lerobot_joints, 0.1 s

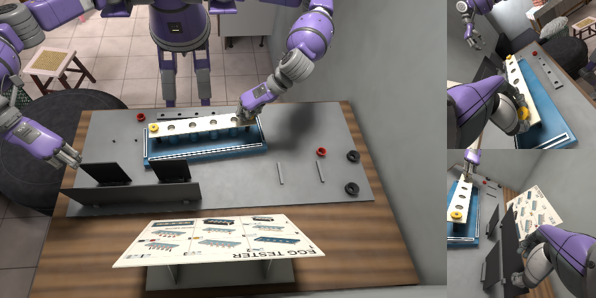R joints 123 41 -83 54 114 -74 -47, 650 -243 234, 0 0 -100, 53 85 0, 38, tips 15 20 124, 24 73 126, 6 74 125, -10 40 66. L joints 132 70 -110 100 125 -61 -62, 468 257 142, 0 1 -100, -17 99 1, 22, tips 14 -28 124, 24 -64 125, 6 -65 125, -10 -42 56. Torso joints 410. Base. Camera 965 133 797, -49 4 -87, 6 100 1
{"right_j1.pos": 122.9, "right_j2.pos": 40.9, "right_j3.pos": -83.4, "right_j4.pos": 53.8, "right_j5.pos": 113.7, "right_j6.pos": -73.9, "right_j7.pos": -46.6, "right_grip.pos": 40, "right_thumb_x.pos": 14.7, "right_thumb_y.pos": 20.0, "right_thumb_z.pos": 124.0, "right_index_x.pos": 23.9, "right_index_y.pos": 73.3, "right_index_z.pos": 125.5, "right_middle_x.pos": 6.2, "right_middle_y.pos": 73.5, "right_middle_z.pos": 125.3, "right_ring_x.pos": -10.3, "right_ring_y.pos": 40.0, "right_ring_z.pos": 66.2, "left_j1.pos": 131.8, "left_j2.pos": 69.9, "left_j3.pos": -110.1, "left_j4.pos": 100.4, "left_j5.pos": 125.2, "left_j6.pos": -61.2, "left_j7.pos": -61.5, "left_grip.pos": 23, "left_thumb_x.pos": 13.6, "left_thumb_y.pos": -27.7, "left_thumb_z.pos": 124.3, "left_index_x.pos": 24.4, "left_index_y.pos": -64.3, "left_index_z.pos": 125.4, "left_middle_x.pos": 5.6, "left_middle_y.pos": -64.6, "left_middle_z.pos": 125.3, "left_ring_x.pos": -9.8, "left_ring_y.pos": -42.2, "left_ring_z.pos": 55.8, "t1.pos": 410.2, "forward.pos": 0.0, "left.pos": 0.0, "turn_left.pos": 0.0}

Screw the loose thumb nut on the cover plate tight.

{"right_j1.pos": 122.9, "right_j2.pos": 41.0, "right_j3.pos": -83.4, "right_j4.pos": 54.0, "right_j5.pos": 113.8, "right_j6.pos": -73.8, "right_j7.pos": -46.5, "right_grip.pos": 40, "right_thumb_x.pos": 14.1, "right_thumb_y.pos": 19.7, "right_thumb_z.pos": 124.7, "right_index_x.pos": 24.1, "right_index_y.pos": 73.8, "right_index_z.pos": 125.5, "right_middle_x.pos": 6.3, "right_middle_y.pos": 74.1, "right_middle_z.pos": 125.2, "right_ring_x.pos": -10.3, "right_ring_y.pos": 40.0, "right_ring_z.pos": 66.3, "left_j1.pos": 127.1, "left_j2.pos": 61.3, "left_j3.pos": -105.7, "left_j4.pos": 88.9, "left_j5.pos": 131.4, "left_j6.pos": -78.4, "left_j7.pos": -86.5, "left_grip.pos": 7, "left_thumb_x.pos": 15.7, "left_thumb_y.pos": -38.6, "left_thumb_z.pos": 121.7, "left_index_x.pos": 23.2, "left_index_y.pos": -56.5, "left_index_z.pos": 123.1, "left_middle_x.pos": 5.7, "left_middle_y.pos": -59.9, "left_middle_z.pos": 123.7, "left_ring_x.pos": -9.8, "left_ring_y.pos": -42.2, "left_ring_z.pos": 55.8, "t1.pos": 410.2, "forward.pos": 0.0, "left.pos": 0.0, "turn_left.pos": 0.0}
